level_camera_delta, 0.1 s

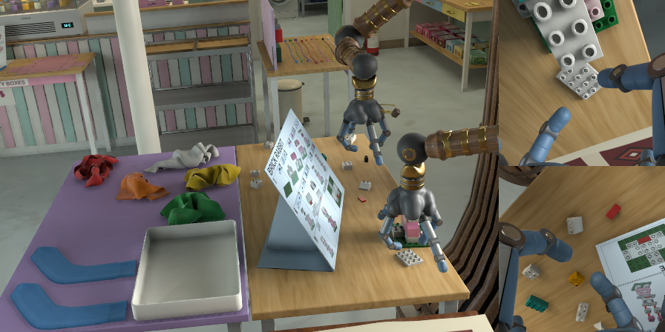R 318 761 1762, -1 100 -1, -99 -1 -15, 38, tips 0 -29 162, 146 0 158, 0 29 163, -146 0 157. L 364 864 1331, 0 100 0, 95 0 32, 54, tips 0 39 169, 146 0 157, 0 -35 164, -146 0 157. Base. Camera 909, -3 41 91, 100 8 0

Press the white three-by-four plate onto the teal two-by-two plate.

R489496543501496499501t500500500i499500501m500500500r501500500 L501508504500499500497t500496495i500500500m500500499r500500500 B500500500
